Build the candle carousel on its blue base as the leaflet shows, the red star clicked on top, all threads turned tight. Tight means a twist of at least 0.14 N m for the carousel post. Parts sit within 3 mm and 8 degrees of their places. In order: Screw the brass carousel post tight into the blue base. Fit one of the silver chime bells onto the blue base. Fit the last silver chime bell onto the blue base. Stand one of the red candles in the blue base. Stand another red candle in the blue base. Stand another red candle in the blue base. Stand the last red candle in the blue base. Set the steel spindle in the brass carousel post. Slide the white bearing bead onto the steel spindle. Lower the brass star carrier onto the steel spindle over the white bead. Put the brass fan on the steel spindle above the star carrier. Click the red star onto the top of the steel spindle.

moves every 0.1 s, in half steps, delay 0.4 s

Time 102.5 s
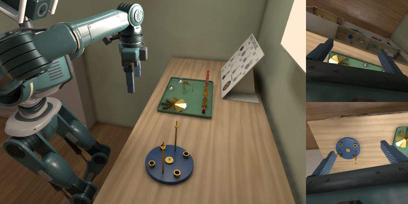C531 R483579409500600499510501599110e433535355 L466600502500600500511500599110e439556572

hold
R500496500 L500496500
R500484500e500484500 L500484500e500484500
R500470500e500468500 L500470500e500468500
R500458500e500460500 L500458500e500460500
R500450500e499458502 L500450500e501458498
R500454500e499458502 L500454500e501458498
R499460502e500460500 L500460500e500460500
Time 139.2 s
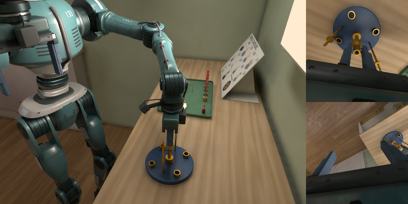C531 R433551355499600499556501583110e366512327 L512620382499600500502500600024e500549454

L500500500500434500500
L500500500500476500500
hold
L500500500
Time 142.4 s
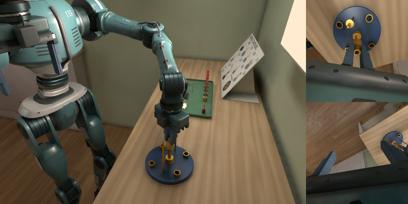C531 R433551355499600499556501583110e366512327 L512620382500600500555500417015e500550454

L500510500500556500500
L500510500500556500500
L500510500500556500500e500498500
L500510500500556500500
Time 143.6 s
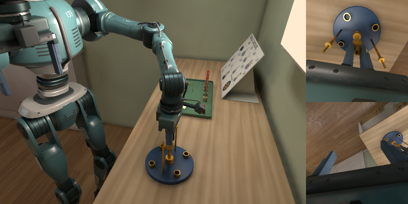C531 R433551355499600499556501583110e366512327 L512621382500600500465500406015e500550455

hold
hold
hold
hold
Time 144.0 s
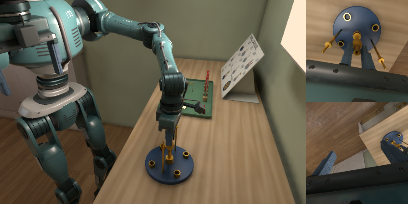C531 R434551355499600499556501583110e366512327 L512621382500600500466500406025e500550455

L500470500
L500440503500500500503
L503422517500498500500e517454525
L504426538501494498500e525450541
L508458568504480491500e529464558
L512494593509466484500e529476576
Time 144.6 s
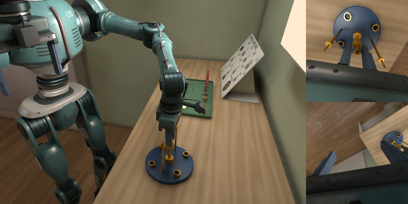C531 R434551355499600499556501583110e366512327 L512618382500600500466500406025e500549455

L513514604510462483500
L514516607509464484500
R500500500 L511516610509466484500
L510516611509466484500
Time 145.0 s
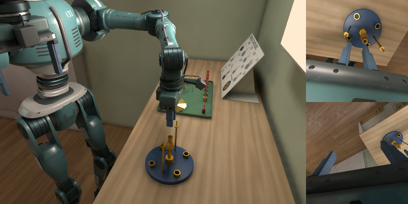C531 R433551355499600499556501583110e366512327 L513604391503600501473502404028e505540464

L511516607509466484500e506492569
L511516610509464484500
L511516610509466484500
L510516611509466484500
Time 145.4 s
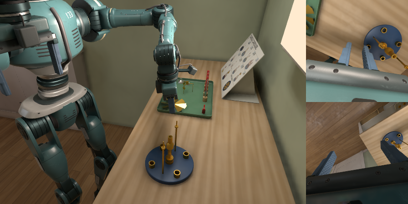C531 R433551355499600499556501583110e366512327 L516607414515598511502510401028e510538482

L510514611509464484500
L509514610509466484500
L510516609509466484500e484502563
L509516610509466484500
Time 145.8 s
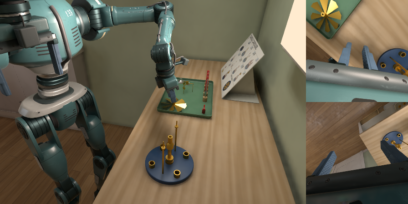C531 R433551355499600499556501583110e366511326 L519611442523595523532515407028e510537503

L509514610509466484500
L507514612509466484500
L507514612509464484500
L507514609511466485500
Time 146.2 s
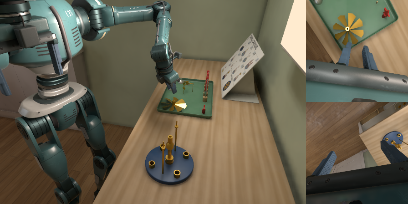C531 R433551355499600499556501583110e366512327 L520614463526590534555515418028e508538515

L507514609509466484500
L505514608509466484500e464504553
L505514608510462483500
L507518599510462483500
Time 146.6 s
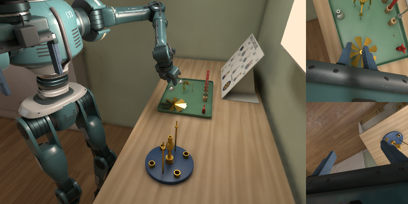C531 R433551355499600499556501583110e366512327 L522617488526585547576511436028e501541531

L504538580507474488500
L504554552505490494500
L503554527
L501542506500500500500
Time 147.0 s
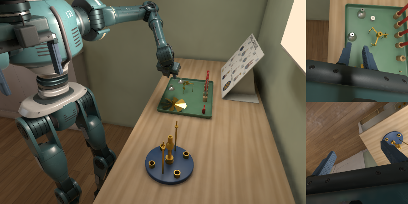C531 R433551355499600499556501583110e366512327 L524620512522578559592504460028e493542543

L500522497
hold
hold
L500500500
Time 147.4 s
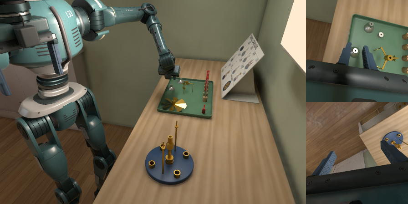C531 R433551355499600499556501583110e366512327 L524632525519574565596500472028e492545544

L502502501
L503516502e500514497
L504532505e503522492
L502536507
L502526501
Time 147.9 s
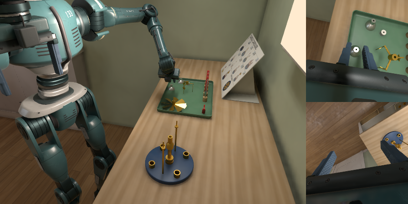C531 R433551355499600499556501583110e366512327 L524634525519574564596500472028e492545544

L500514497
hold
hold
L499500502500498500472
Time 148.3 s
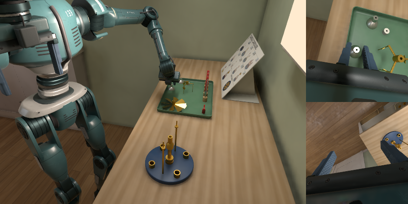C531 R434551355499600499556501583110e366511326 L525639526518574564596500472028e493548542

hold
hold
hold
hold
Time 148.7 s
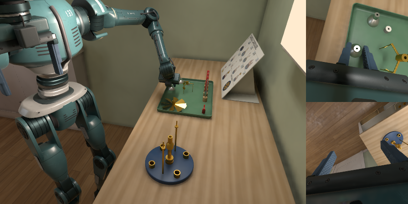C531 R433551355499600499556501583110e366511326 L525641526519574564596500472028e494549541

hold
hold
hold
L499474487
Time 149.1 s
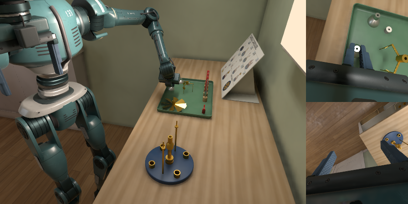C531 R433551355499600499556501583110e366511326 L525641526518574565596500473013e494549541

L498452472500504500500
L497452443500520500500
L494464416500536500500
L493470401500540500500
L492472395501538498500e536500447
L490472391501538498500e539498440
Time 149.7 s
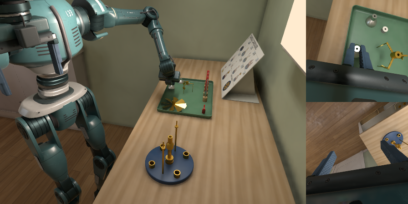C531 R433551355499600499556501583110e366511326 L525634521520574564595500470013e494548542

L491472394500538500500e534498440
L491472394499538502500e530498435
L491474394500538500500
L489474393500538500500
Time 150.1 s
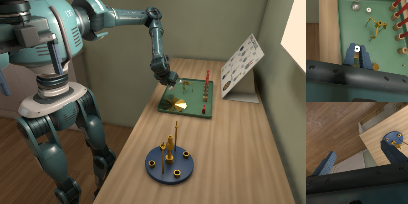C531 R433551355499600499556501583110e366511327 L523628502537574556584500446013e499548535

L490472389500538500500
L489472393500536500500
L489472390500538500500e515486422
L489472390500538500500
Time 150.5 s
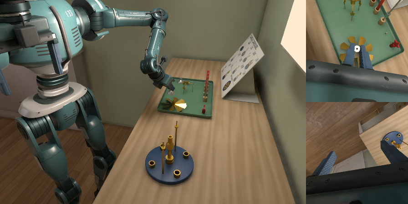C531 R433551355499600499556501583110e366511327 L521622479551574543565500424013e506547521

L487472392500538500500
L487472392499538502500
L487472392499538502500
L486474393500538500500
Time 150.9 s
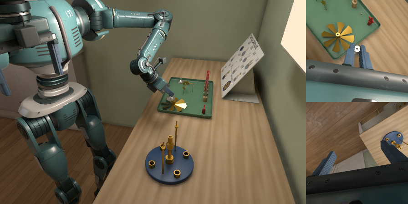C531 R433551355499600499556501583110e366511327 L519616454562574527540500408013e510546504

L487472389498538499500e495480439
L486472391498538499500e491478444
L485470392500538500500e489482447
L485472392500538500500e488482452
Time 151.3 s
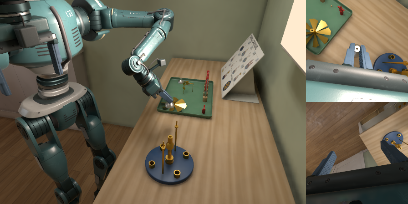C531 R433551355499600499556501583110e366512327 L516610430566575508512500401013e511543489

L484470389500540500500
L483472391500538500500
L482474395499538502500
L485480405497536500500
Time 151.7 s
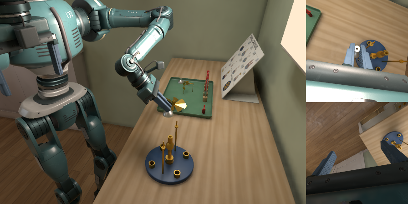C531 R433551355499600499556501583110e366512327 L513604405566574489482500402013e509539475

L487490419498532499500
L491512449500520500500
L494526474
L499522492
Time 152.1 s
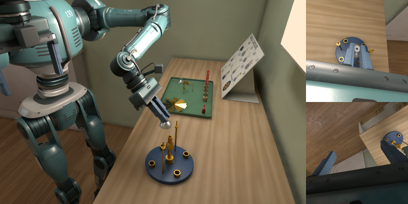C531 R433551355499600499556501583110e366512327 L509598381559575470454501411013e505536464

hold
hold
hold
hold
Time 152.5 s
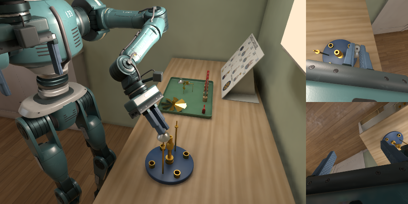C531 R433551355499600499556501583110e366512327 L506600368554575461441500419013e502538458

hold
L502502501
L503506502
L503516502
L502522501
L498522499
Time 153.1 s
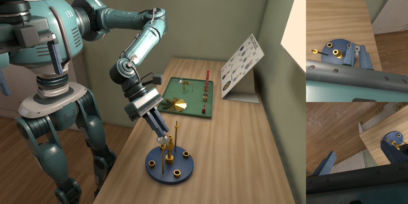C531 R433551355499600499556501583110e366512327 L507600368554574461441500419013e502538458

L498520499
L500524500
L500530500
L500530500
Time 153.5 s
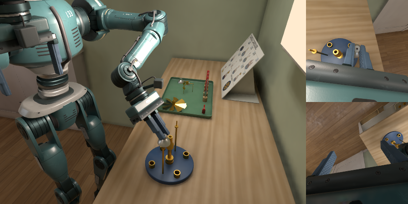C531 R433551355499600499556501583110e366512327 L507604369554574461441500419013e502540458

L500520500
L500508500
L500504500499502502500
hold
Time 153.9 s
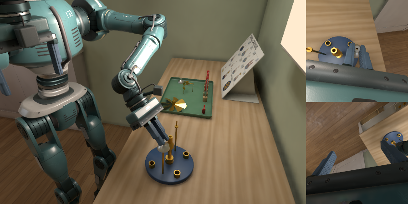C531 R433551355499600499556501583110e366512327 L507610369554575461441500419013e502543457

hold
L500500500500500500500
hold
hold
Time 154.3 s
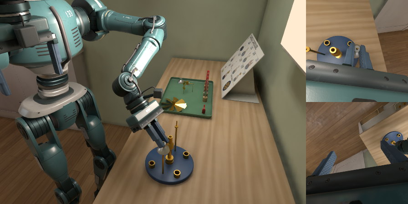C531 R433551355499600499556501583110e366512327 L507611369554574460441499420013e502545457

hold
L500500500500500500511
hold
hold
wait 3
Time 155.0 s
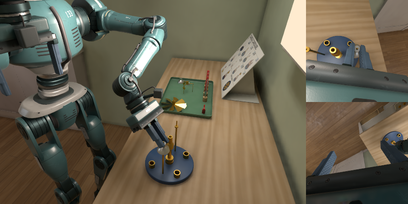C531 R433551355499600499556501583110e366512327 L507611369554574459440499420015e502545457

L502476504
L503452512502496501504
L510458540502482501500
L518478567500466503500
L524498589499456502500
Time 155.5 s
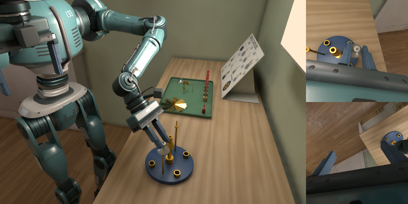C531 R433551355499600499556501583110e366512327 L507611369553574460440499420024e502545457

L526510603499452502500
L525516608500450503500
L524518609500450503500e514506542
L525518612500450503500
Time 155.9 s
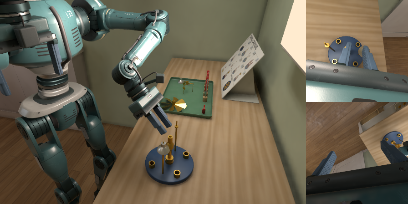C531 R433551355499600499556501583110e366512327 L510603379559575470456499410028e504541462

L523518611500448503500
L523518611500448503500
L521518610502450504500
L521518607503450502500
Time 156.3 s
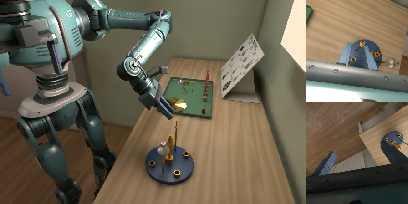C531 R433551355499600499556501583110e366511327 L516607406565576496496498400028e509542475

L519516606502450501500e504506555
L518516607500450503500
L519516606500450503500
L519516606500452503500
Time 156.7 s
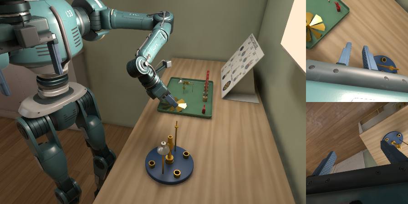C531 R433551355499600499556501583110e366512327 L520610428561578518530499405028e510545485

L518516607500452503500
L516516606500450500500
L518516605498450499500
L517516602497450500500e482494566
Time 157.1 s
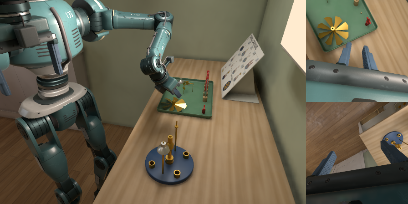C531 R433551355499600499556501583110e366512327 L524614451548578539564500423028e511547498

L516516603497450500500
L516516601498452499500
L516518603500450500500
L517516599497452500500
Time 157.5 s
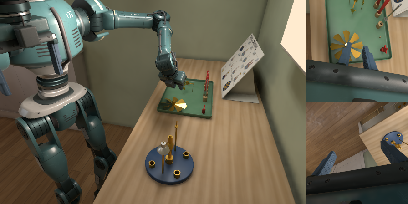C531 R433551355499600499556501583110e366512327 L528617475529579554588499453028e508549515

L516516601497452500500
L514514599497450500500
L515516598498450499500
L515516598498452499500
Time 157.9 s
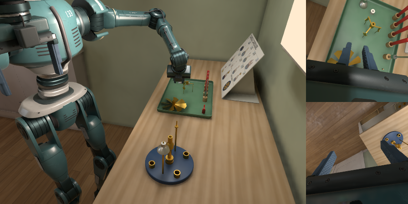C531 R433551355499600499556501583110e366512327 L533621501504580560600499494028e501548531

L516516596497452500500
L518514595497452500500
L518516595498452499500
L513518577498458499500
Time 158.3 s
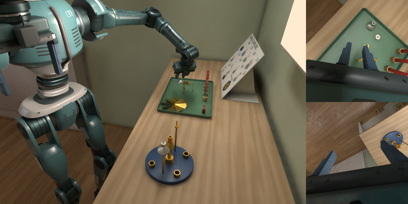C531 R433551355499600499556501583110e366512327 L535625520485581557596499527028e497548537

L510520554498466499500e509506484
L507526535500480500500
L506530519
L501522508
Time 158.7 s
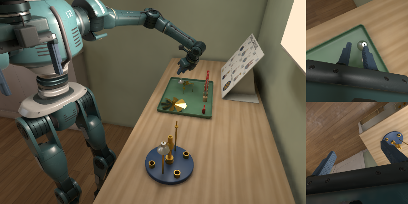C531 R433551355499600499556501583110e366512327 L539628541465582545580500561028e495549540

L500508503
hold
hold
L503518500501502498500
